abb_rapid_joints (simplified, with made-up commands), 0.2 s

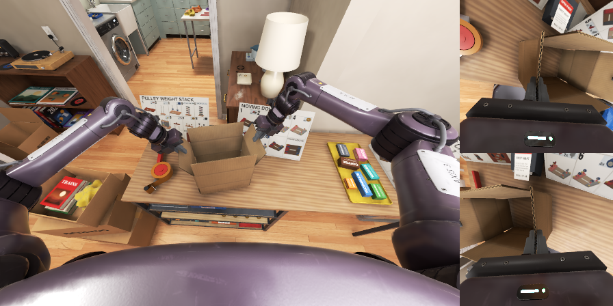R joints 82 32 -88 67 -72 14 -67, 587 -117 284, -1 40 -91, 21 -89 -40, 3. L joints 55 55 -57 97 -74 -6 -44, 521 207 276, 18 -37 -91, 21 -89 41, 3. Torso joints 860. Base. Head 0 54. Camera 126 4 812, 59 0 -81, 0 -100 0
T_ROB_R: MoveAbsJ [81.7,32.1,-87.8,67.4,-71.7,14.2,-66.6], v10, fine, tool0;
T_ROB_R: g_MoveTo 2.7;
T_ROB_L: MoveAbsJ [55.1,55.2,-56.8,96.5,-74.0,-6.2,-43.6], v10, fine, tool0;
T_ROB_L: g_MoveTo 2.6;
Set_torso [860.2];
Set_base [0.0,0.0,0.0];
Set_head [0.1,54.1];

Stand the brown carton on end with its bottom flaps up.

T_ROB_R: MoveAbsJ [81.0,31.9,-88.3,66.8,-70.8,13.8,-67.3], v30, fine, tool0;
T_ROB_R: g_MoveTo 1.1;
T_ROB_L: MoveAbsJ [54.9,54.8,-57.2,95.8,-72.6,-5.7,-44.0], v20, fine, tool0;
T_ROB_L: g_MoveTo 0.0;
Set_torso [858.7];
Set_head [-0.1,54.1];
